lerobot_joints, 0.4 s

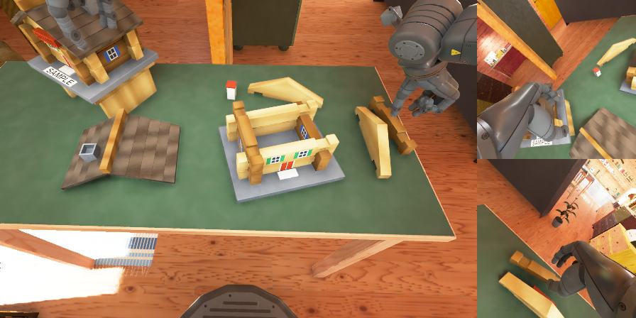R joints 126 44 -127 93 -103 92 -56, 557 -369 76, 0 0 -100, 18 -98 0, 32, tips 15 23 125, 24 70 125, 7 70 126, -10 41 65, -22 39 60. L joints 129 56 -95 97 93 -73 26, 559 258 249, 0 0 -100, -96 29 0, 54, tips 15 -12 125, 24 -81 126, 7 -81 126, -10 -41 66, -21 -39 60. Torso joints 173. Base. Camera 161 2 460, 55 1 -83, 2 -100 0
{"right_j1.pos": 126.5, "right_j2.pos": 44.0, "right_j3.pos": -127.1, "right_j4.pos": 92.8, "right_j5.pos": -103.1, "right_j6.pos": 92.0, "right_j7.pos": -56.0, "right_grip.pos": 34, "right_thumb_x.pos": 14.8, "right_thumb_y.pos": 23.1, "right_thumb_z.pos": 124.6, "right_index_x.pos": 23.8, "right_index_y.pos": 70.5, "right_index_z.pos": 125.0, "right_middle_x.pos": 6.6, "right_middle_y.pos": 70.1, "right_middle_z.pos": 125.7, "right_ring_x.pos": -10.1, "right_ring_y.pos": 40.7, "right_ring_z.pos": 65.5, "right_little_x.pos": -21.6, "right_little_y.pos": 38.6, "right_little_z.pos": 59.8, "left_j1.pos": 128.8, "left_j2.pos": 56.2, "left_j3.pos": -95.4, "left_j4.pos": 97.0, "left_j5.pos": 92.6, "left_j6.pos": -72.5, "left_j7.pos": 25.8, "left_grip.pos": 56, "left_thumb_x.pos": 15.3, "left_thumb_y.pos": -12.3, "left_thumb_z.pos": 124.6, "left_index_x.pos": 24.0, "left_index_y.pos": -80.9, "left_index_z.pos": 125.7, "left_middle_x.pos": 6.6, "left_middle_y.pos": -81.0, "left_middle_z.pos": 125.6, "left_ring_x.pos": -9.6, "left_ring_y.pos": -40.6, "left_ring_z.pos": 66.2, "left_little_x.pos": -21.4, "left_little_y.pos": -38.6, "left_little_z.pos": 59.9, "t1.pos": 172.6, "forward.pos": 0.0, "left.pos": 0.0, "turn_left.pos": 0.0}

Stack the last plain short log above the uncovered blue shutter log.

{"right_j1.pos": 124.6, "right_j2.pos": 44.8, "right_j3.pos": -127.8, "right_j4.pos": 94.5, "right_j5.pos": -104.7, "right_j6.pos": 90.6, "right_j7.pos": -53.8, "right_grip.pos": 33, "right_thumb_x.pos": 14.7, "right_thumb_y.pos": 23.2, "right_thumb_z.pos": 124.6, "right_index_x.pos": 23.1, "right_index_y.pos": 70.0, "right_index_z.pos": 125.0, "right_middle_x.pos": 6.5, "right_middle_y.pos": 70.0, "right_middle_z.pos": 125.7, "right_ring_x.pos": -10.2, "right_ring_y.pos": 40.8, "right_ring_z.pos": 64.7, "right_little_x.pos": -21.3, "right_little_y.pos": 38.6, "right_little_z.pos": 59.8, "left_j1.pos": 128.8, "left_j2.pos": 56.2, "left_j3.pos": -95.4, "left_j4.pos": 97.0, "left_j5.pos": 92.6, "left_j6.pos": -72.5, "left_j7.pos": 25.8, "left_grip.pos": 56, "left_thumb_x.pos": 15.4, "left_thumb_y.pos": -12.4, "left_thumb_z.pos": 124.6, "left_index_x.pos": 24.0, "left_index_y.pos": -81.1, "left_index_z.pos": 125.7, "left_middle_x.pos": 6.6, "left_middle_y.pos": -81.0, "left_middle_z.pos": 125.6, "left_ring_x.pos": -9.7, "left_ring_y.pos": -40.6, "left_ring_z.pos": 66.3, "left_little_x.pos": -21.2, "left_little_y.pos": -38.6, "left_little_z.pos": 60.0, "t1.pos": 172.5, "forward.pos": 0.0, "left.pos": 0.0, "turn_left.pos": 0.0}
